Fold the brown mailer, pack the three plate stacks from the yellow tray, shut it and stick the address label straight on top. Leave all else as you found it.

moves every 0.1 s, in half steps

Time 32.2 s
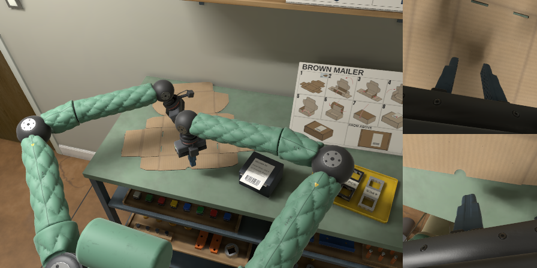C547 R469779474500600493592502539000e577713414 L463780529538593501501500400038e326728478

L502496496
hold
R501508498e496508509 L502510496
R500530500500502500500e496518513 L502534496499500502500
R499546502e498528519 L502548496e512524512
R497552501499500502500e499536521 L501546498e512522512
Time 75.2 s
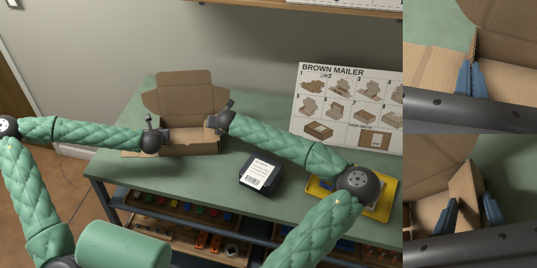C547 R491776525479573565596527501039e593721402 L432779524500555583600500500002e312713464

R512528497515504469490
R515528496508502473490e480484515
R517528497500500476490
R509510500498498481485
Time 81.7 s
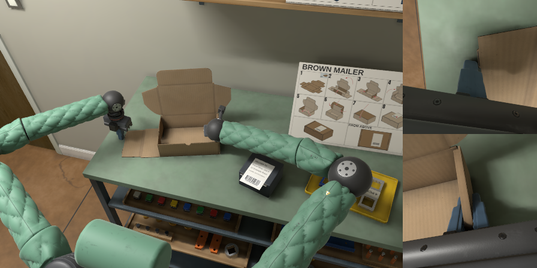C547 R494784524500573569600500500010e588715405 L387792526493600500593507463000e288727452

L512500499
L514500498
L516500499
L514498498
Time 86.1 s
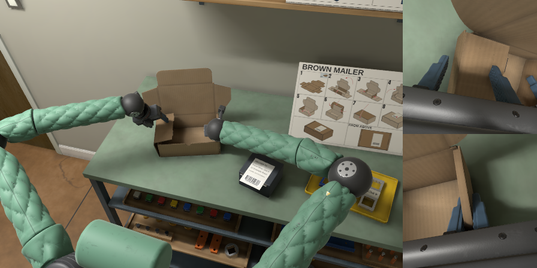C547 R494784524499573569600500501010e587715405 L433770525529587541595468501067e300714456

L508518497513496491500
L512530499519494489500
L512534497521492492482
L511534496522492504500
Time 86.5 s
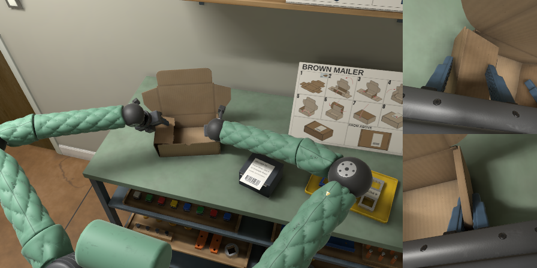C547 R494784524499573569600500501010e587715405 L434775525533579553592461501047e298717456

L506528496521492517490e536482522
L504520497519494525488e547468522
L500512496517496530487
L495508496517496530500
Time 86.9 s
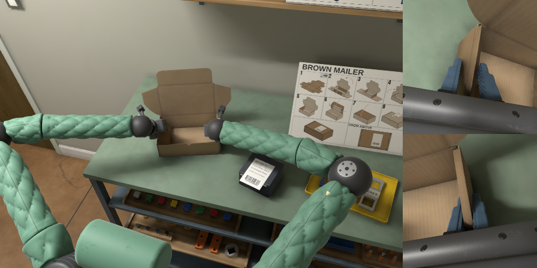C547 R494784524499573569600500501010e588715405 L434779525518574565597475501025e305712459

L497506496518496528493e543488525
L497508496510498525500
L497508496501500521490
L496508498498500514500
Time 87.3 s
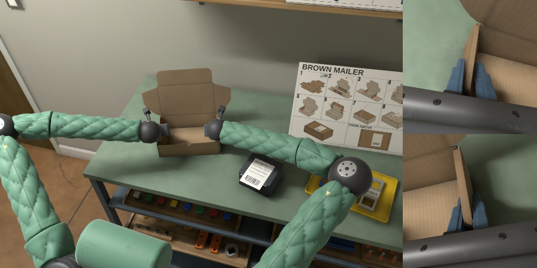C547 R494784524499573569600500501010e587715405 L434780525505570572600493501018e312708461

L496508500497500510491
L493508501498500508500e512510512
L491508500498500508500e507520514
hold
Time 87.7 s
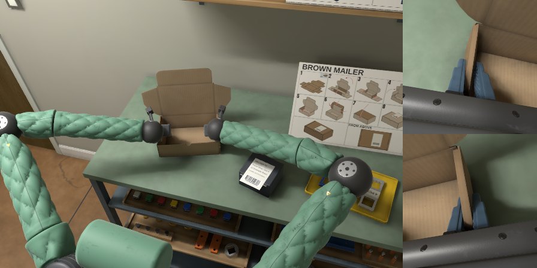C547 R494784524499573569600501501010e587715405 L433780525500570572600500500015e314708462

L493508501
L493514501e505520513
L493522501e503530517
L495528502497498501500e505528518
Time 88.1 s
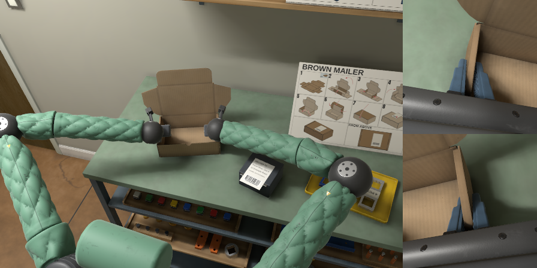C547 R494784524499573569600500501010e587715406 L433780525500569572600500500012e313711463

L496532503
L497536501
L499536502
L499540502
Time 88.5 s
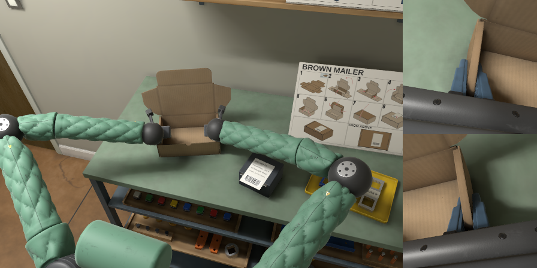C547 R494784524499573569600500501010e587715406 L433783525499570571600500501010e313712464

L498542504
hold
hold
hold
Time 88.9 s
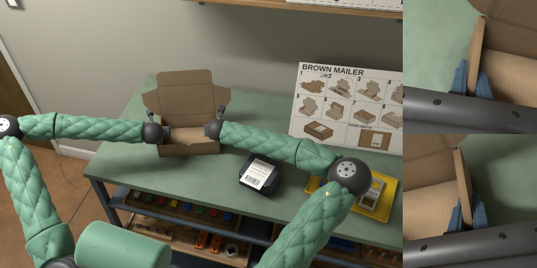C547 R494784524499573569600500501010e587715406 L433784524499572569600500501010e313713465

R499498511506496501514 L498524504506500501505
R498482513506494501500 L499512502506498501514
R498460504497494501500 L500500500506496501500
R501440485487498500500e490466489 L502484496507496499500e510490503
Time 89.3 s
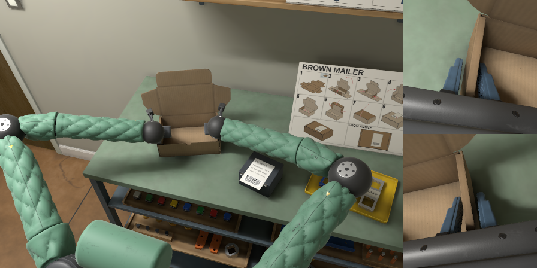C547 R494782526497573568600500503024e587715405 L433784524498573568600500502024e313713465

R505418467474500499500 L502464487500498500500e506482496
R509410458466500497500 L500442476489500499500e503478490
R525428466462504500500 L499422464476500500500e498474486
R544458477462508502500 L500414462467502500500e498474486
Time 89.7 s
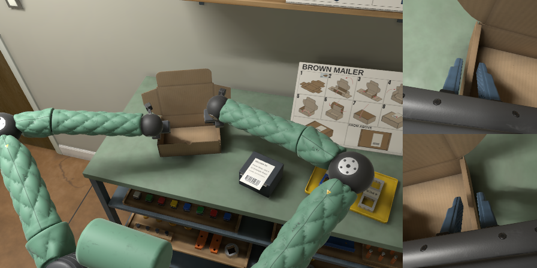C547 R496765519498587550600500503024e585705401 L432774520498579562600500504024e312708461

R561484489462512502500 L497422470464510501500e491486487
R569496495462514502503 L488438479466516502500e484498488
R573500495462514502500 L478450485471522501500
R575496491463516502504 L477456489472526502500
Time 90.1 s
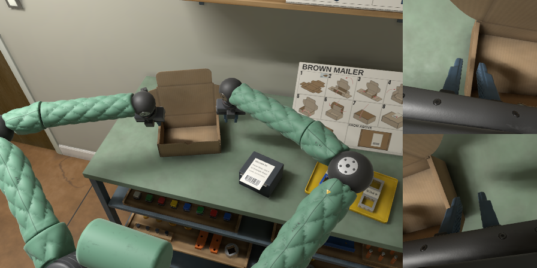C547 R510764518500597524600502493027e584706402 L430760516502591541600501493024e308706457

R586494481466518502500 L476462491472528502500
R601496470468518502505e514518498 L476462491474528503503
R607498456477518502500e529514476 L475464492474530503500
R608498445487518500504e542514458 L475462492476530504500
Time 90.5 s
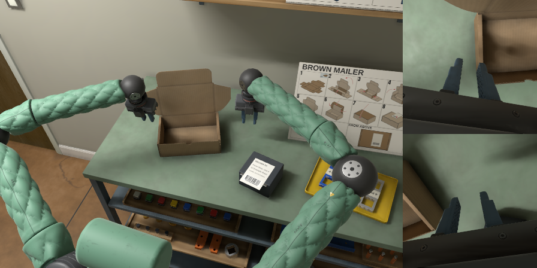C547 R526763514499600504598501482033e589708398 L425754515506597525597500475024e304709456

R603500438496518500500e551516445 L476466495479530503500
R599500436498516499505e553518441 L479468497481532502500
R600500435500516500500e553520435 L479472503484536501500
R596500437500516500505e548520437 L480476506490536502503
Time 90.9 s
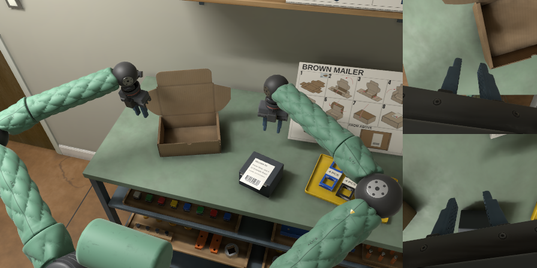C547 R550763500499600500595501469042e601710383 L420746515508599507587496451027e302711456

R602500436500518500500e547524434 L480478508493538501500
R603500434498516499504e544526435 L484478510496538500500
R603500434498516499500e540526435 L487482514500538500500
R599500436500516500505e537526436 L487484514503538499504
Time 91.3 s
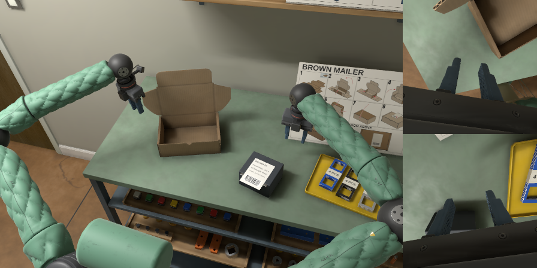C547 R571764487499600500591501458051e611714366 L416742517509600501571494429030e302712457

R597500436500516500500e534528439 L487486514504538497500
R597500436500516500505e532530438 L489488515504538497500
R596500437498516499500e528530442 L489488515504538497500
R596500439499516497500e524528445 L488486516504538497504
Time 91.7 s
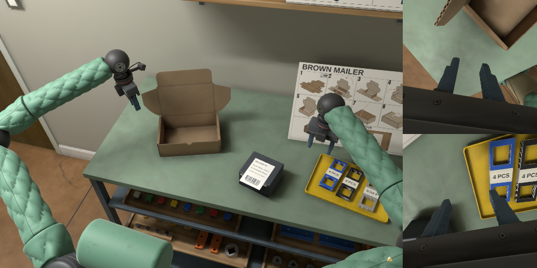C547 R591764474499600500585501448061e618720350 L414740521511599500548495413034e302715457

R583498447501514498500e517522455 L488488516504538497500
R563498457500512500500 L487488514503538499500
R534498476 L487486514504538497500
R509496491498502499503 L488488516504538497504e510506511
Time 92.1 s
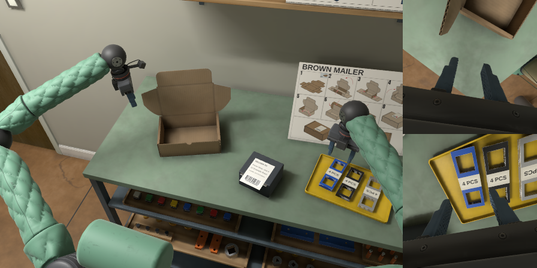C547 R605765465499600500581501441061e622725340 L412737524513599499522496403038e302717459

L487492514504532497500
R496496500 L489490510503524499500
L494494504503514499500
L498496499
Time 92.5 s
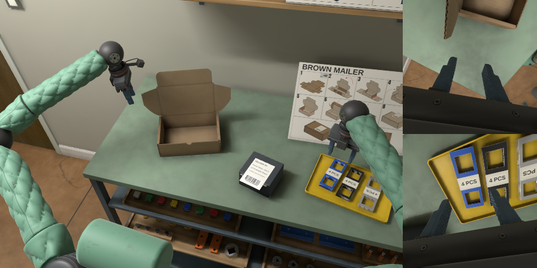C547 R605765465499600499581500441064e621725340 L410736527514599498504498400042e302717459

hold
hold
hold
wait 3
R496496498 L495498496
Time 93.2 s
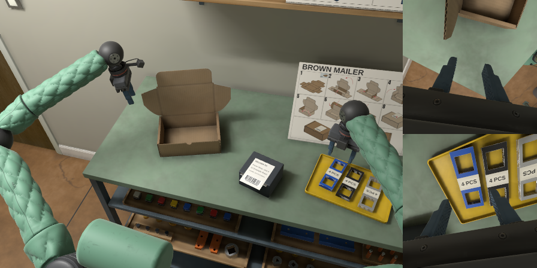C547 R605765465499600499581500441064e621725340 L410736527514599499504498400042e302718459

hold
hold
hold
R496522498
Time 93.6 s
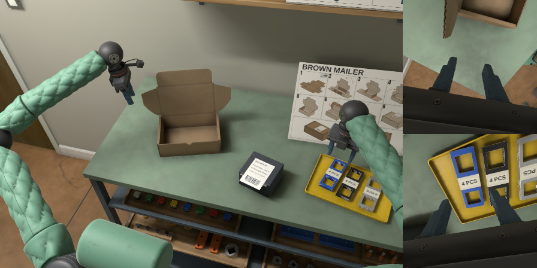C547 R604765465499600499581500441064e621724340 L410736526514599499504498400042e301718459

R495552497503500499500
R495580497e507526508 L498498499
R495590497e506526512
R494578499e504522515
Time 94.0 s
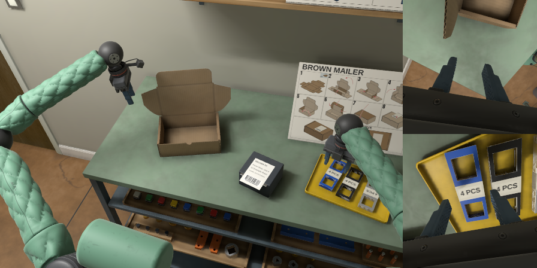C547 R604781465500600500581500441064e623729339 L410736526514599499504498400042e301718459

R495562497
R496542498
R499532497
R498514499
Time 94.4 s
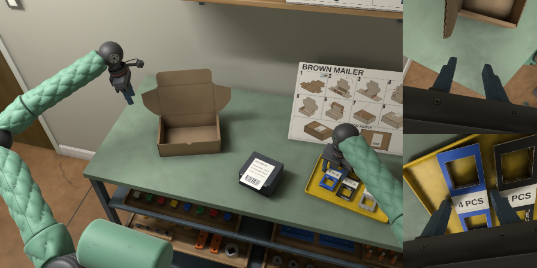C547 R603791465500600500581500441064e624733339 L410736526514599499504498400042e301718459

hold
hold
R498496499501500498477
hold
hold
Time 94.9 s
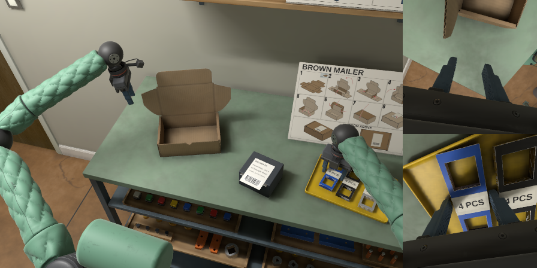C547 R603791465500600501581500441061e624734339 L410736526514599499504498400042e301718459

hold
hold
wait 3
R497468496
R497438496e490474515
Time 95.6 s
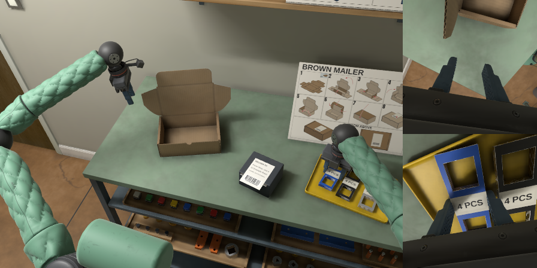C547 R603790465500600501581500441051e624733339 L410736527514599499504498400042e301718459

R494404499500500500500
R486390502497500501500
R462398511497496501500
R432420521500492500500e476454551
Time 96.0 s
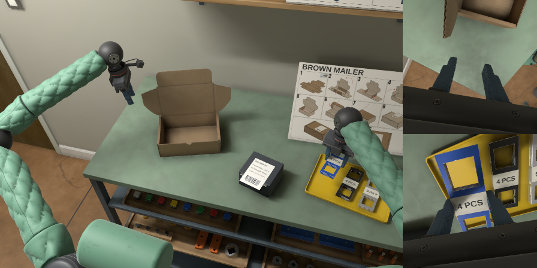C547 R602772465500600500581500441051e622726341 L410736526514599499504498400042e301718459

R408454529500490500500e474456559
R396478532500488500500e473464567
R388494535500486500500e472472573
R389498533500486500500e469474574
